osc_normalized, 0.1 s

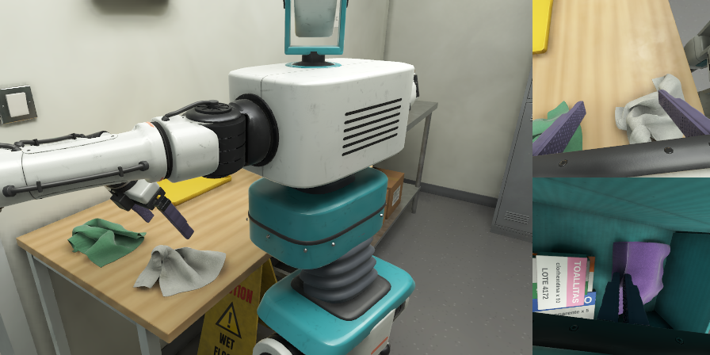R 457 -516 34, 9 -39 -91, 19 -89 40, 7. L 335 192 97, 11 -52 -85, -98 -21 0, 125. Base. Camera -396 549 536, 68 -63 -38, -68 -73 -1

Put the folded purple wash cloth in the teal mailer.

[0.000, 0.010, -0.005, -0.005, 0.001, 0.000, 0.88, 0.000, 0.000, 0.000, 0.000, 0.000, 0.000, -0.96, 0.000, 0.000, 0.000]
